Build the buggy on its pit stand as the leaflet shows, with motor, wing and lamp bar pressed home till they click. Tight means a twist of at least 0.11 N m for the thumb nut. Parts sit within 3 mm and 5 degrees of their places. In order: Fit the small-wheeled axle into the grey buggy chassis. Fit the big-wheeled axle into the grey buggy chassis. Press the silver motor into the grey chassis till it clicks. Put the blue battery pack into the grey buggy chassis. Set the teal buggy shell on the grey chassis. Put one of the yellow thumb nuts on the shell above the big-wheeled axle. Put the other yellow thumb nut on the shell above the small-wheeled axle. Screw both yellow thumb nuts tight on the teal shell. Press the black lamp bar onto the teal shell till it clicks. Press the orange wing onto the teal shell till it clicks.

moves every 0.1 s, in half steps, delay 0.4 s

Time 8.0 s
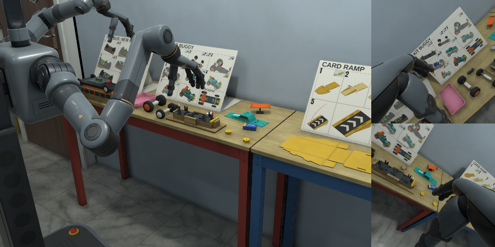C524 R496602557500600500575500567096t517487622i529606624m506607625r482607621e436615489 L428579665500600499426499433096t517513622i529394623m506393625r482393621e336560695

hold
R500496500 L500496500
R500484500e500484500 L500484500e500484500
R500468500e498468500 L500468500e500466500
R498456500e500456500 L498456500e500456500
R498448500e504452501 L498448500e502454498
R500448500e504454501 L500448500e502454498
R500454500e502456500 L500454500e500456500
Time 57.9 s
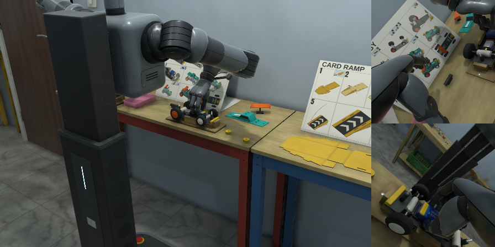C524 R512652625490599495441490420024t517527623i525568624m506568624r487542557e550586568 L460631666500600500408500460096t519528615i531372611m506367617r479366606e360536654

hold
hold
R500502500t501518495i499492498m500491497r500501499
R500502500500502500500t500506499i500497500m500497499r500501500
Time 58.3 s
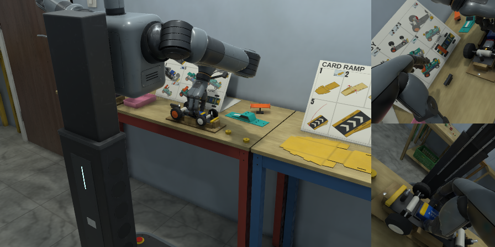C524 R512653625501600499440500420024t517527623i525568624m506568624r487542557e550586567 L460631666500600500408500460096t519528615i531372611m506367617r479366606e360536654

Rt500499500i500501500m500501500r500499500
Rt500499500i500501500m500501500r500499501
Rt500498500i500502500m500501500
Rt500498500i500502500m500502500
Rt500493500i501506500m500506500r500500501
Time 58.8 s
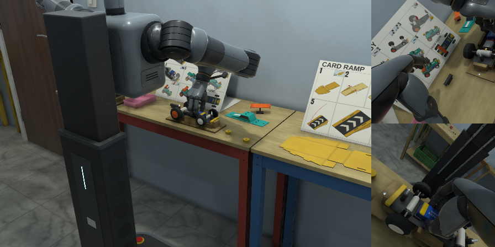C524 R512653625501600499440500420027t517526623i526570624m506569624r487542557e550586567 L460631666500600500408500460096t519528615i531372611m506367617r479366606e360536654

Rr500499505
Rt500493500i500502500r500499505
Rt500493501r500499506
R502492500t500486501i501506501m500506500r500499504
R502484500t500478500i501512500m500511500r500500503
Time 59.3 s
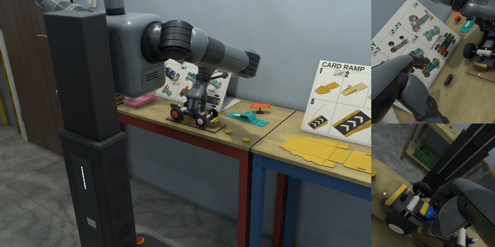C524 R512654625501600499440500420034t517523623i526574624m506574624r487542558e550586567 L460631666500600500408500460096t519528615i531372611m506367617r479366606e360536654

R500474502t500480499i501516500m500515500r500500502
R502464500t500488500i501514500m500514500
R522458503500502500500t500495500e515472496
R545456507500504500500t500499500
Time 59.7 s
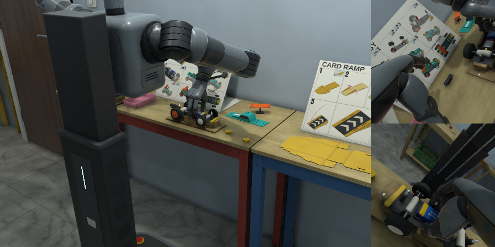C524 R512652625501600499440500420056t517509624i527581625m506581625r487540565e551585567 L460631666500600500408500460096t519528615i531372611m506367617r479366606e360536654

R577458512500504500500e517464493
R599464515500504500500e519450497
R613478518500506500500e512460502
R620494521500508502500e503472509
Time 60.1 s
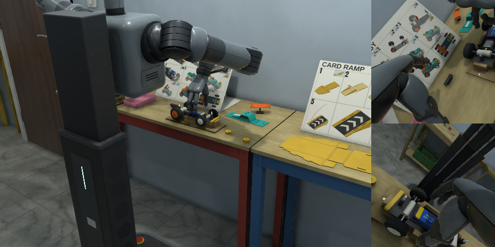C524 R515644626501600499439500421081t517497623i528595625m506595625r487540567e553580566 L460631666500600500408500460096t519528615i531372611m506367617r479366606e360536654

R618518520500506500500e492480523
R614538520502506498500e484496538
R595546517502506498500
R573546511
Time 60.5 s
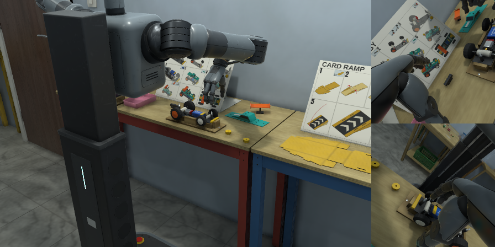C524 R537638629500600499436500424081t517498623i528595625m506595625r487540567e556572566 L460631666500600500408500460096t519528615i531372611m506367617r479366606e360536654

R547540507500502498500
R526534504500502498500
R510522502
hold
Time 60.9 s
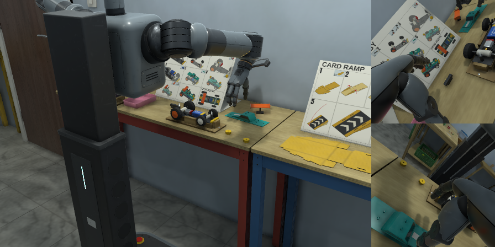C524 R560645633500600500432500427081t517497623i528595625m506595625r487540567e551573574 L460631666500600500408500460096t519528615i531372611m506367617r479366606e360536654

R500502500
hold
R500502500t500504500i500499500m500498500
R501512496t500510500i499493500m500492500
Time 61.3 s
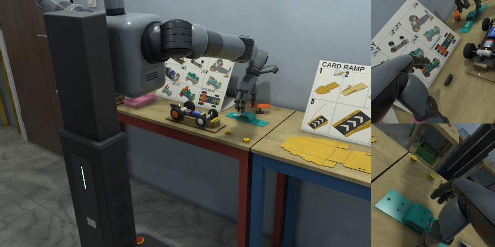C524 R565651634500600500431500428081t517498623i528595625m506595625r487540567e547576578 L460631666500600500408500460096t519528615i531372611m506367617r479366606e360536654

R500524490t500514500i499489500m500488500
R500532488t500513500i499489500m500488500
R502534490t500512500i499489500m500488500
R499526496t500510500i499489500m500488500
R498518498t500501500i500499500m500499500
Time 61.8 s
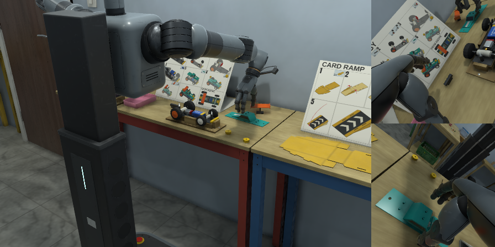C524 R565653633500600500431500427069t517504623i528590625m506590625r487540567e547577578 L460631666500600500408500460096t519528615i531372611m506367617r479366606e360536654

Rt500509499i500498499m500497499r500500498
Rt501520496i500493498m500492497r500500497
R500502500t502525495i499489498m500489497r500500497
Rt502523495m500489497r500500497
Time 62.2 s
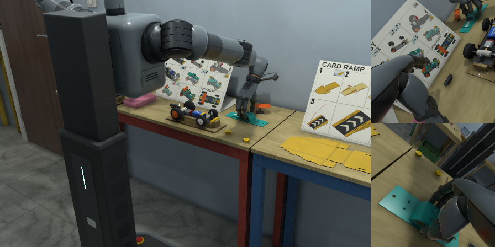C524 R565659631500600500431500427045t517516624i526577625m506577625r487540567e545580579 L460631666500600500408500460096t519528615i531372611m506367617r479366606e360536654

Rt502525494i499486498m500486496r500500497
Rr500500497
Ri499487498m500486497r500500497
hold
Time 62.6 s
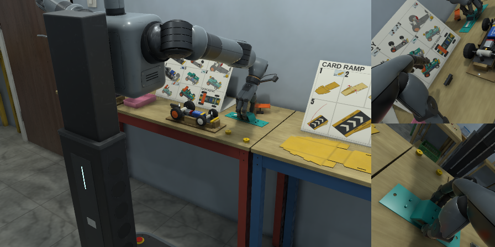C524 R565660631500600500431500427043t517518623i526578624m506577624r487540563e545580579 L460631666500600500408500460096t519528615i531372611m506367617r479366606e360536654

Rr500501498
hold
R500500500
R500490500r500501498
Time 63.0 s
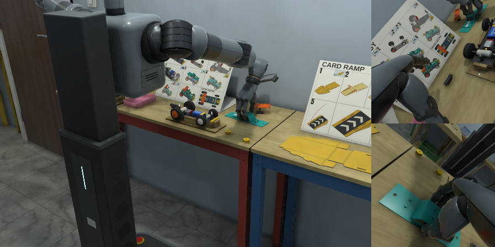C524 R565660631500600500431500427042t517518623i526577624m506577624r487540560e545580578 L460631666500600500408500460096t519528615i531372611m506367617r479366606e360536654

R500476500500502500500
R496466499500514500500
R486464498500530500500e531478468
R478460497500546500500e540476454
R472452498500556502500e542478440
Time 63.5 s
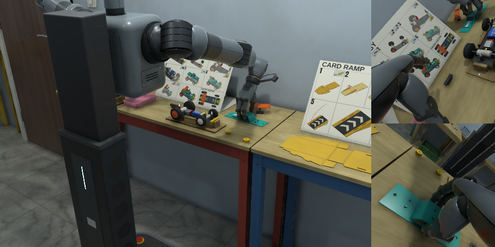C524 R565659631500600500431500428042t517518623i526577624m506577625r487542557e547579577 L460631666500600500408500460096t519528615i531372611m506367617r479366606e360536654

R466446497500564502500e544478428
R462440498500568502500e541474419
R458440497500570502500e535472416
R458440497502572502500e530472414
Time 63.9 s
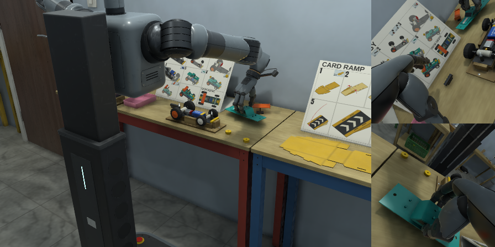C524 R562650631501600500415501448042t516518623i526577624m506577625r487542556e555574567 L460631666500600500408500460096t519528615i531372611m506367617r479366606e360536654

R458442497502572502500e523466415
R458442497502572502500e517462418
R454446497502570502500e511456427
R450450498500570502500e507454430
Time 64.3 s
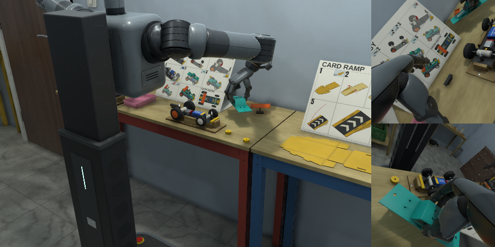C524 R553638631501600500400501497042t516518623i526577624m506577625r487542556e563568549 L460631666500600500408500460096t519528615i531372611m506367617r479366606e361536654

R444456497500572500500
R440464497502570500500t503526494m500486496r500501500
R438478496502566500500
R436490498502564502500
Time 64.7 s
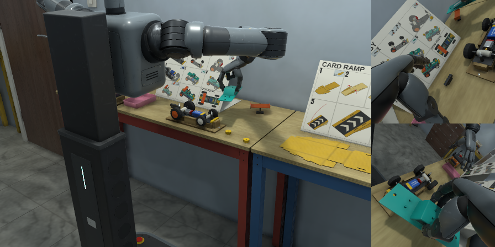C524 R544626630501600500413501549042t516518623i526577624m506577625r487542556e565559533 L460631666500600500408500460096t519528615i531372611m506367617r479366606e360536654

R436504498502562502500e498534486 Le500500502
R436516496500564500500e498568500
R438526498502568500500e497578520
R441536501502570498500e494588540
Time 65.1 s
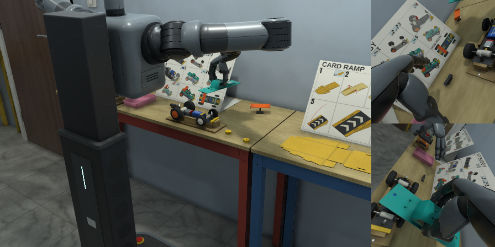C524 R531619630502600500449501586042t517518623i526577624m506577625r486543556e565553524 L460631666500600500408500460096t519528615i531372611m506367617r479366606e360536654

R447544500500570498500
R453548501500570498500
R464550500500566498500
R476548500500556498500
